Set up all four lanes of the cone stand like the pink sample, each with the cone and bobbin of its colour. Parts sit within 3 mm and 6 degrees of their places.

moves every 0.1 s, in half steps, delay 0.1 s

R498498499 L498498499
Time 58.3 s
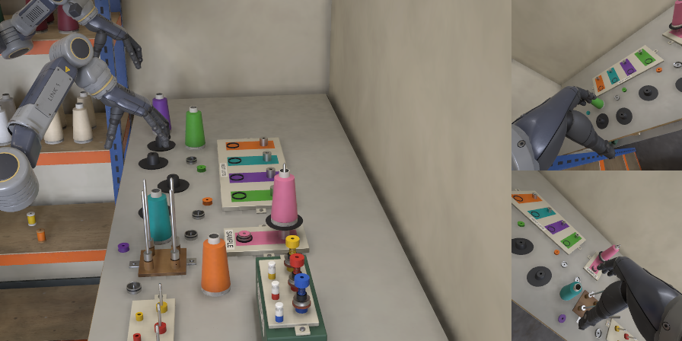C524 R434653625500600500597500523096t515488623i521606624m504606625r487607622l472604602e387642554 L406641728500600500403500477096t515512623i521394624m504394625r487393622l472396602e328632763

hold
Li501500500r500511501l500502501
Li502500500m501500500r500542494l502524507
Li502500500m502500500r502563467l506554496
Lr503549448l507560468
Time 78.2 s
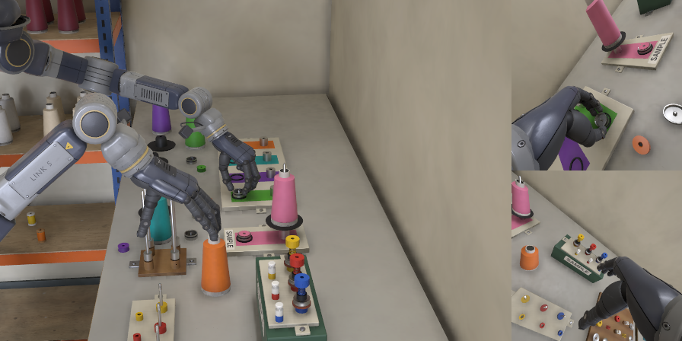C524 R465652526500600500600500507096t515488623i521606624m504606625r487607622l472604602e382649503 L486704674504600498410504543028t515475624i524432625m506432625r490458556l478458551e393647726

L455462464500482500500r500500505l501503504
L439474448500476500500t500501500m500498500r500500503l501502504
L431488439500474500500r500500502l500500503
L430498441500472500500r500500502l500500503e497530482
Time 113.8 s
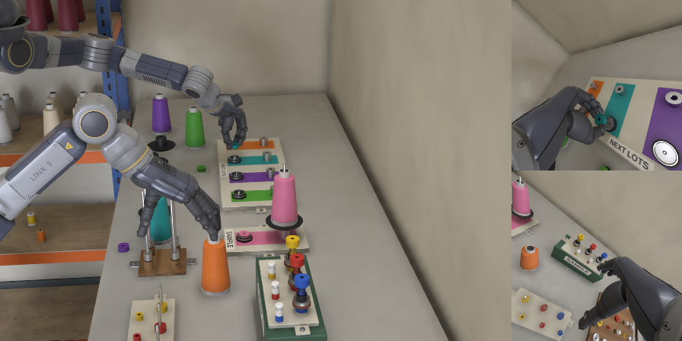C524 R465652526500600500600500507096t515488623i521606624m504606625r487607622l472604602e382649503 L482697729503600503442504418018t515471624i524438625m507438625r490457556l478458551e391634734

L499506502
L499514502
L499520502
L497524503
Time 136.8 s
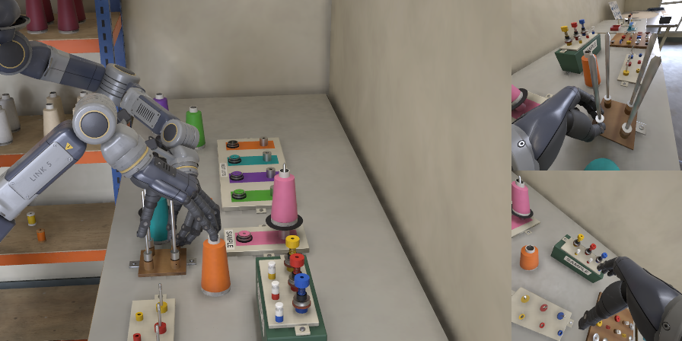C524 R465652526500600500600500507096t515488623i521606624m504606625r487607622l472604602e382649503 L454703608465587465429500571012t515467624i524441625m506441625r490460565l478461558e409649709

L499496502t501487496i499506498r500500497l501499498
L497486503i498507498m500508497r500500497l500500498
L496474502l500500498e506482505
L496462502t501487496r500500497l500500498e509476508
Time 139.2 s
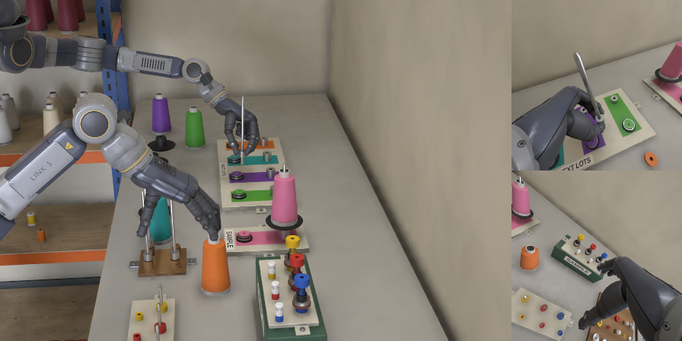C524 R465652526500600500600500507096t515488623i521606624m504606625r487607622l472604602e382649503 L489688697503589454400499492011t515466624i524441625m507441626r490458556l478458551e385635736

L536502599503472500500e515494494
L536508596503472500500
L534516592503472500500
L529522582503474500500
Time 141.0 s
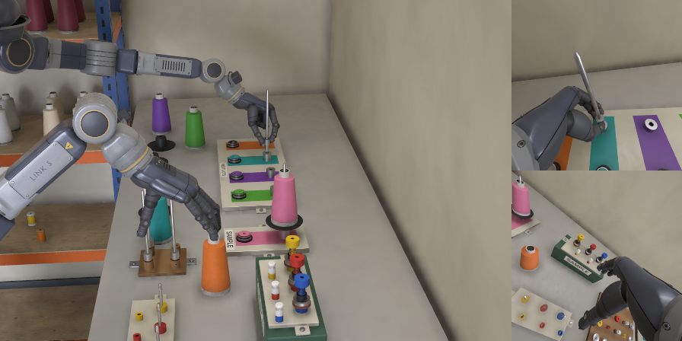C524 R465652526500600500600500507096t515488623i521606624m504606625r487607622l472604602e382649503 L504696732518591462409501458011t515466624i524441625m507441626r490458556l478458551e394637731

L497508500
L497510500
L498510499
L498508499
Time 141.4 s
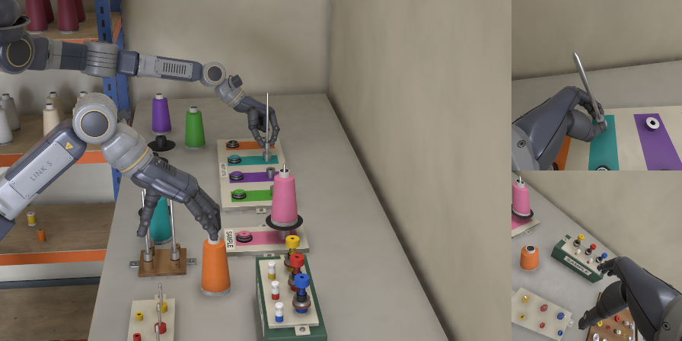C524 R465652526500600500600500507096t515488623i521606624m504606625r487607622l472604602e382649503 L504698732518591462409501458011t516467624i524441625m507442626r490457556l478458551e394638730

L497508497
L496506499
L497506500
hold
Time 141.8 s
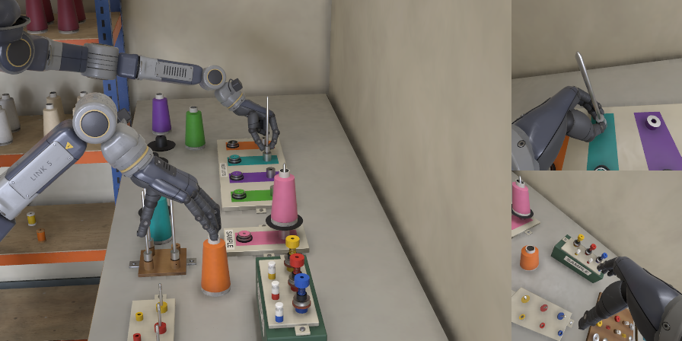C524 R465652526500600500600500507096t515488623i521606624m504606625r487607622l472604602e382649503 L504700732518591462409501458011t516467624i524441625m507442626r490457556l478458551e395639730

hold
hold
L498500499t501489497i499505498m499506497
Lt500498500i500501500m500501500
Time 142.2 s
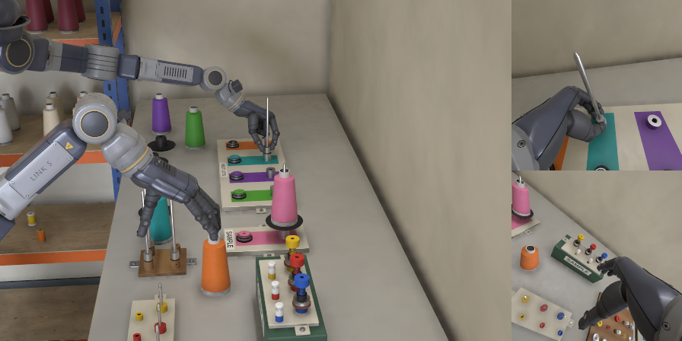C524 R465652526500600500600500507096t515488623i521606624m504606625r487607622l472604602e382649503 L504701732518591462409501458011t516467624i524441625m507442626r490457556l478458551e395639729

Lt500501500i500499500m500499500
Lt500502500i500498500m500497500
Lt500503500i500496500m500496500
L497498500t500499500i500501500m501500500
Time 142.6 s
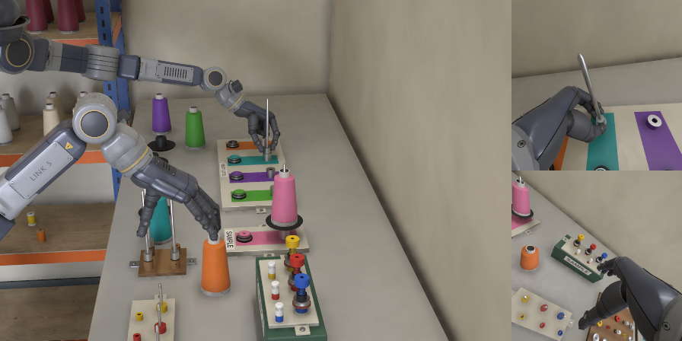C524 R465652526500600500600500507096t515488623i521606624m504606625r487607622l472604602e382649503 L504701732518591462409501458016t516470625i524439625m507440626r490457556l478458551e395639729

L492488509t500505500i500495500m500492500r500501502l500501501
L486478517t500503500m500493500r500503503l500502503
L476470524i499495500r500503504l501502506
L461468525t499501499i499497500m499498499r500501506l500500504
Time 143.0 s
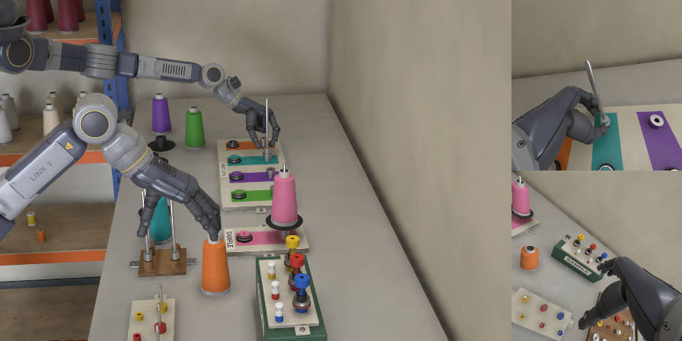C524 R465652526500600500600500507096t515488623i521606624m504606625r487607622l472604602e382649503 L503699734518591462409501458025t516473625i524434625m507433626r490459559l478460553e394639730

L438472517498504499500t499508499i500491500m499493499l500500503
L417480505497506500500i500492500r500500502l500500502e419494540
L406486499497506500500t500506500r500500502e410496535
L401486495496506499500r500500502e406502527
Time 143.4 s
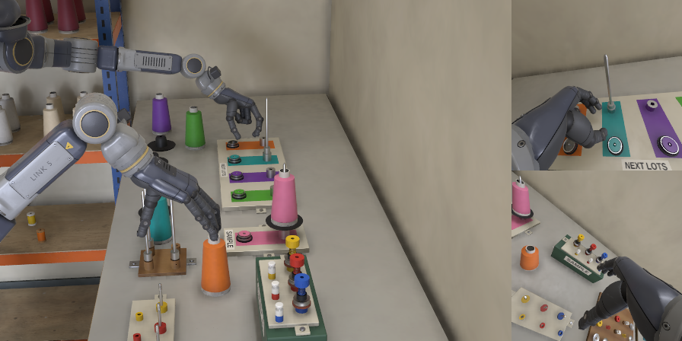C524 R465652526500600500600500507096t515488623i521606624m504606625r487607622l472604602e382649503 L488693737518590461408501460039t515480624i524426625m506426625r490460564l478460558e380637738

L398488492496508499500r500500502l501500501e404506517
L398488492496508499500e404506510
L398492492496508499500l500501501e406510501
L398498492496508499500l500501501e408514493
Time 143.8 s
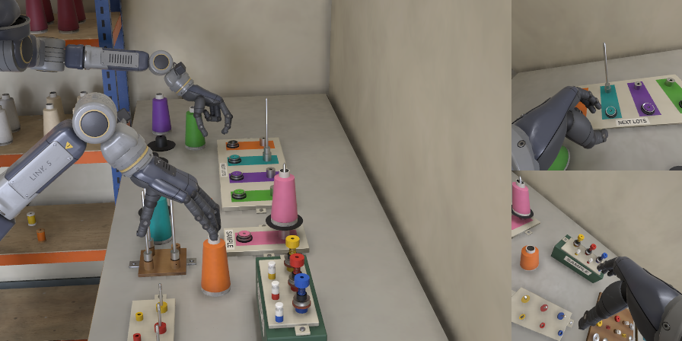C524 R465652526500600500600500507096t515488623i521606624m504606625r487607622l472604602e382649503 L466691736517589458406501465042t515481624i524425625m506425625r490460566l479460559e357637743

L400504494496508499500
L400508494496508502500
L400508494496508502500e416516471
L403506493496508499500e419498473
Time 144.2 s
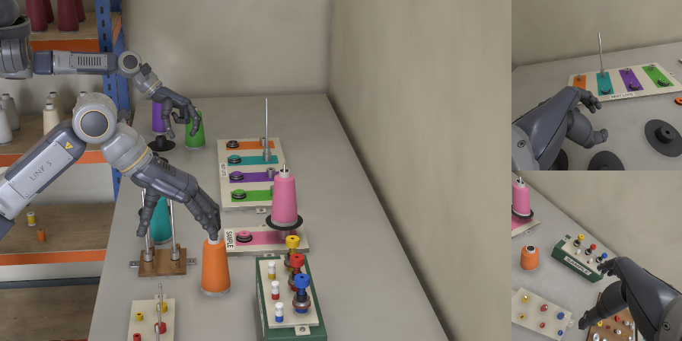C524 R465652526500600500600500507096t515488623i521606624m504606625r487607622l472604602e382649503 L443692734515588455405500470042t515481624i524425625m506425625r490460566l479461560e336641739

L419504491497508497500e441426503
L437504495497506500500e470362527
L452504502e491380521
L472504503e501438508
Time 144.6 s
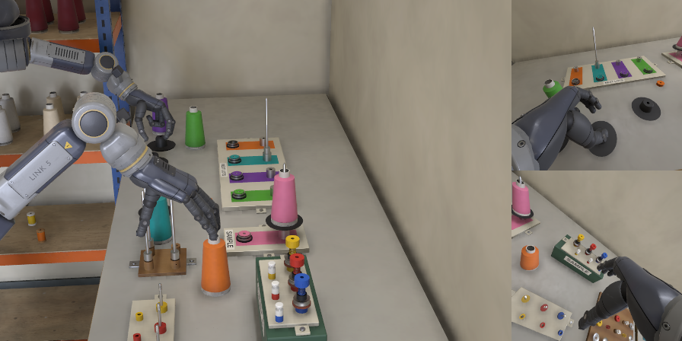C524 R465652526500600500600500507096t515488623i521606624m504606625r487607622l472604602e382649503 L426693733513587452403500474042t515481624i524425625m506425625r490460566l479461560e323621739

L487502500e505476504
hold
hold
hold
hold
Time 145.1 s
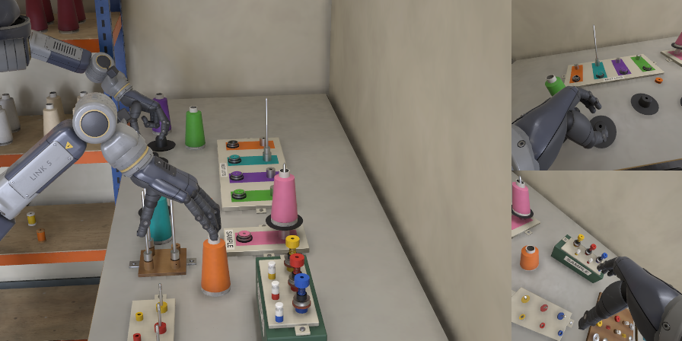C524 R465652526500600500600500507096t515488623i521606624m504606625r487607622l472604602e382649503 L424693733513587452403500475042t515481624i524425625m506425625r490460566l479461560e323618740

hold
hold
hold
L500498497
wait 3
L497510500
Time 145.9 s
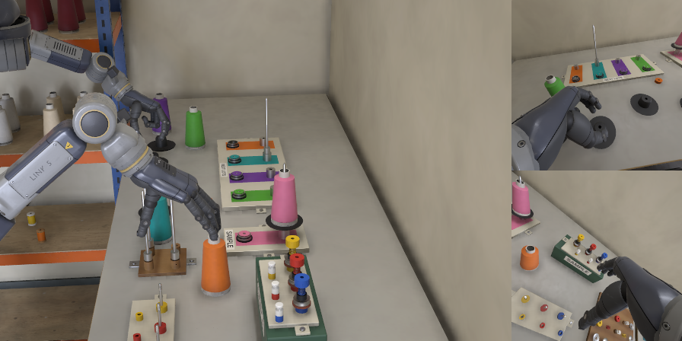C524 R465652526500600500600500507096t515488623i521606624m504606625r487607622l472604602e382649503 L425693733513587452403500475042t515481624i524425625m506425625r490460566l479461560e323618740

L497524500
L498536499
L499542502
L499542502e508530499
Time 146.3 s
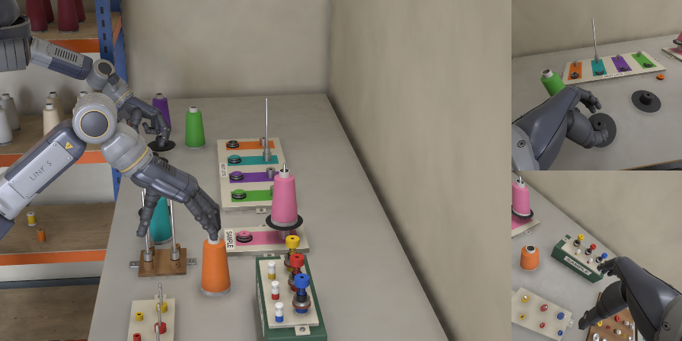C524 R465652526500600500600500507096t515488623i521606624m504606625r487607622l472604602e382649503 L425699733513587452403500475042t515481624i524425625m506425625r490460566l479461560e323622740

L497536500e508526499
L498528499e504520498
L498520499t500496500i500504500m500504500e504516498
L498510499t500489500i500512500m500511500e503508500
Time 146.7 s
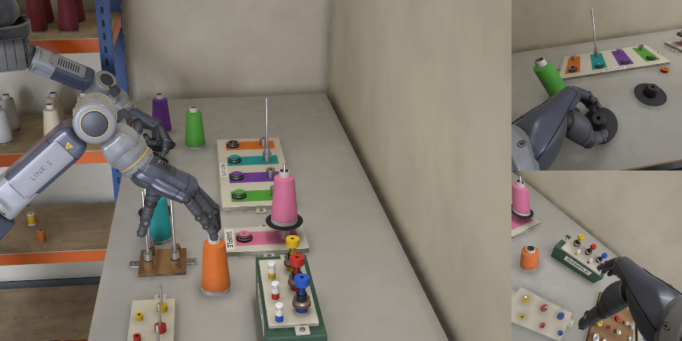C524 R465652526500600500600500507096t515488623i521606624m504606625r487607622l472604602e382649503 L425707733513587452403500475041t515481624i524425625m506425625r490460566l479461560e325628739

Lt500495500i500502500m500502500e504504501
L497500500t500499500i500502500m500502500
Lt500499500i500502500m500502500
Lt501490498i499508499m500507499r500500499l500500498
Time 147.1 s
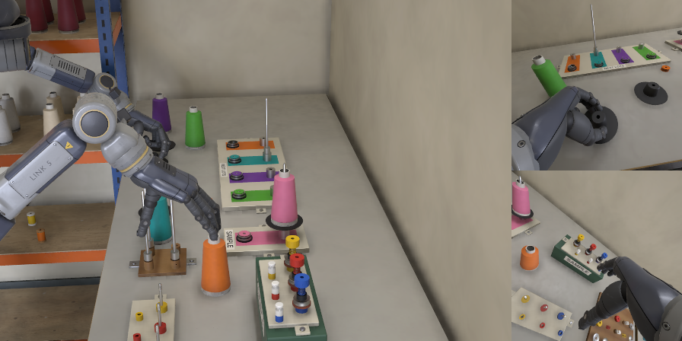C524 R465652526500600500600500507096t515488623i521606624m504606625r487607622l472604602e382649503 L425708733513587452403500475031t515476624i524431626m506430625r490460566l479461560e325630739

Lt501482495i499511497m500510497r500500497l501500497
Lt502479494i499510497m500510496
Lr500500497l501499497
L500496500t502479494i498510497m499511496r500500497
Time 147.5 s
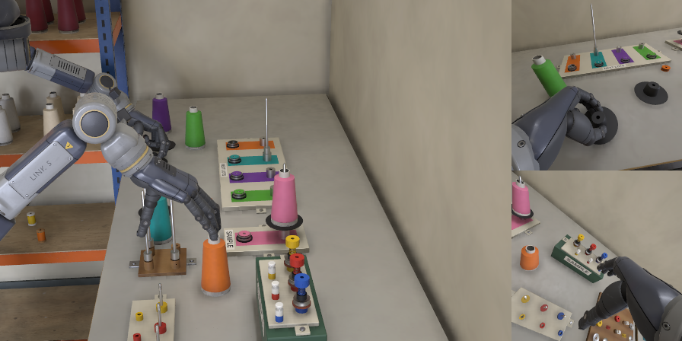C524 R465652526500600500600500507096t515488623i521606624m504606625r487607622l472604602e382649503 L425708733513587452403500475026t515474624i524435625m507432625r490460563l479461557e325630739

L500486500r500500497l500500498
L503474500r500500497l500500498
L514458501e510466510
L532444502500498500500r500499497l500499498e525454517
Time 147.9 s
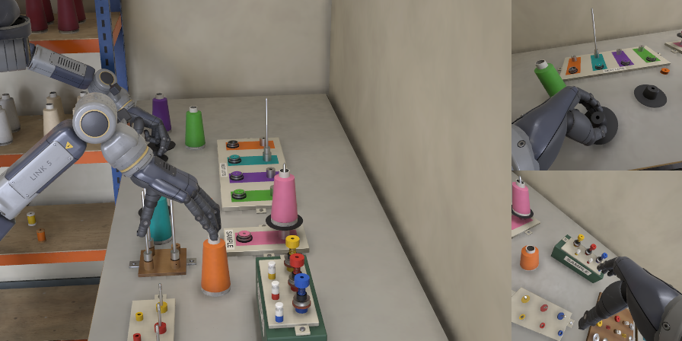C524 R465652526500600500600500507096t515488623i521606624m504606625r487607622l472604602e382649503 L425704733513587452403500474026t515474624i523435625m506433625r491460559l479460554e325628739

L553434507500496500500e544446522
L569430510500496500500e561444523
L578428509501496498500r499499499l500499499
L579428510503494500500
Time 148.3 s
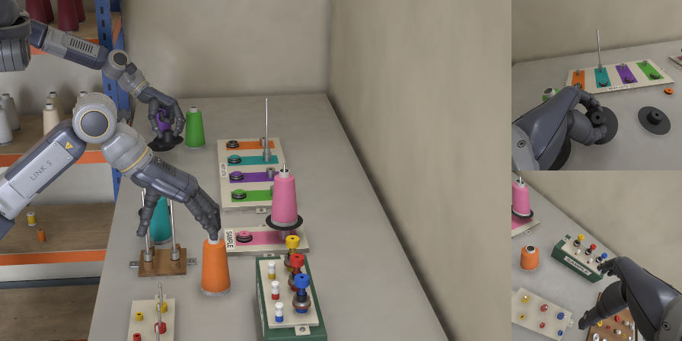C524 R465652526500600500600500507096t515488623i521606624m504606625r487607622l472604602e382649503 L439690735514587452404500472026t515474624i523435625m506433625r491459557l479459552e334616744

L579428510502494501500
L576428510500494500500r500498499l500499499e572452504
L576428510501494498500e568454498
L579428510503494500500e568454493
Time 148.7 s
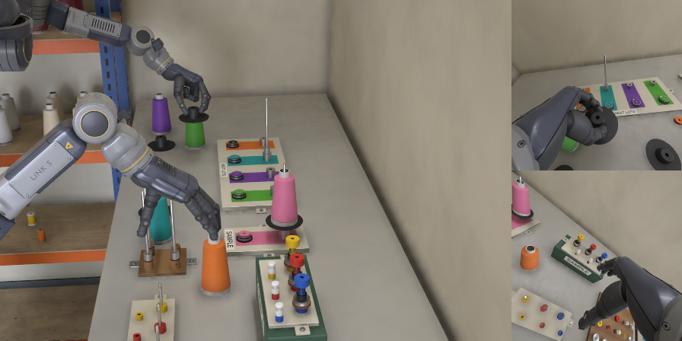C524 R465652526500600500600500507096t515488623i521606624m504606625r487607622l472604602e382649503 L457674738515587454405500468026t515474624i523435625m506433625r490458556l478458551e349605746

L579428510503494500500e570462490
L579430507503494500500e568478488
L580436503503494500500e568494488
L581448499500494500500e573506487
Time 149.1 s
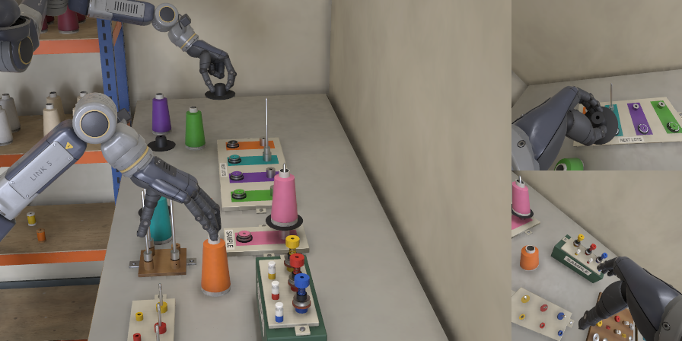C524 R465652526500600500600500507096t515488623i521606624m504606625r487607622l472604602e382649503 L475659740517588456407500464026t515474624i523435625m506433625r490457556l478458551e364597744

L585470484500494500500e581518483
L589492469503494500500e586524477
L583504464e585520471
L570508467503496500500
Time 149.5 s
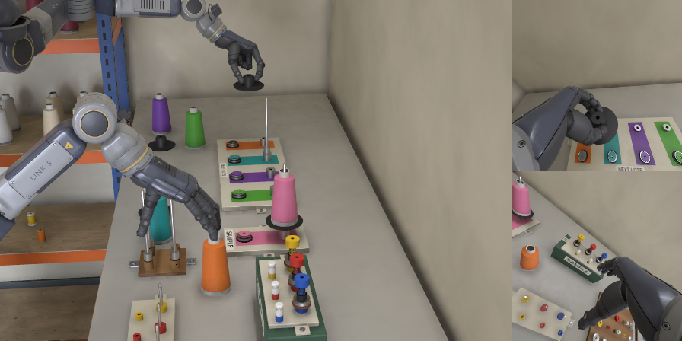C524 R465652526500600500600500507096t515488623i521606624m504606625r487607622l472604602e382649503 L495654735518589457408500460026t515474624i523435625m506433625r490457556l478458551e381600740

L543506478
L519500489501498498500
L504498498
hold
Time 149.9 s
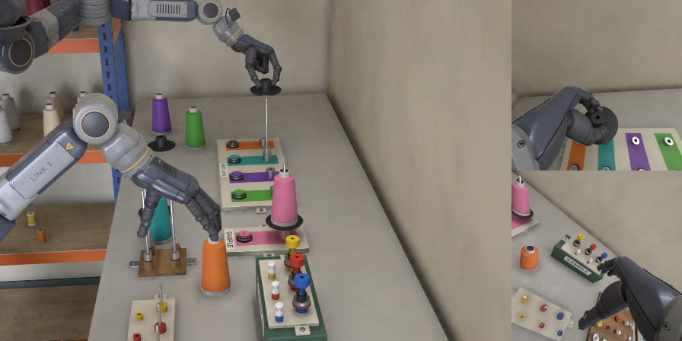C524 R465652526500600500600500507096t515488623i521606624m504606625r487607622l472604602e382649503 L504655731519589458409500458026t515474624i523435625m506433625r490457556l478458551e392602735

hold
hold
hold
L498502499
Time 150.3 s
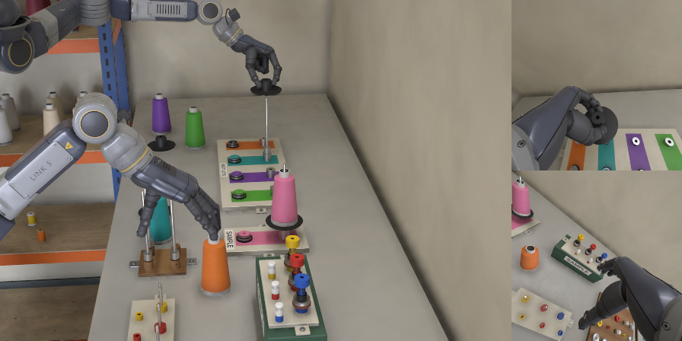C524 R465652526500600500600500507096t515488623i521606624m504606625r487607622l472604602e382649503 L504655731519589459409500458026t515474624i523435625m506433625r490457556l478458551e392602735

L498508499
L498514499498500499500
L498518499t501479494
L497520500
